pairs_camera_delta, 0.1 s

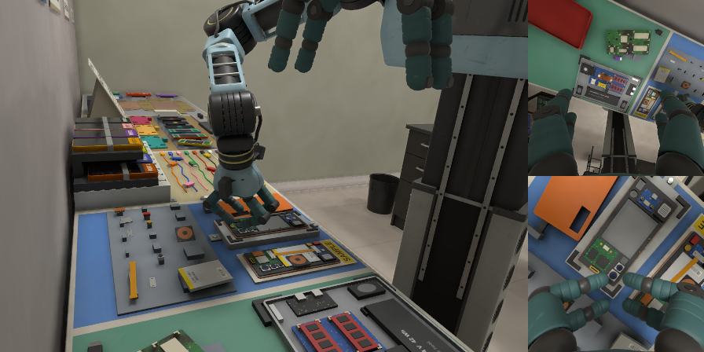R -40 88 701, 5 84 54, 90 20 -40, 14, tips 19 -15 109, 19 15 109, -19 15 109, -19 -15 109. L 73 -93 308, -7 94 32, -70 -28 66, 112, tips 19 66 131, 19 -66 131, -19 -66 131, -19 66 131. Base. Camera 356, 7 -94 -32

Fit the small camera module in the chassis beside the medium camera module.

R: position x=-9 y=+1 z=-7 rotation rx=-1.4 ry=-11.5 rz=-3.0 grip=+1 thumb thumb_x=+0 thumb_y=+0 thumb_z=+0 index index_x=+0 index_y=+0 index_z=+0 middle middle_x=+0 middle_y=+0 middle_z=+0 ring ring_x=+0 ring_y=+0 ring_z=+0 | L: position x=+0 y=+0 z=+0 rotation rx=+0.0 ry=+0.0 rz=+0.1 | base forward=+0 left=+0 turn_left=+0.0
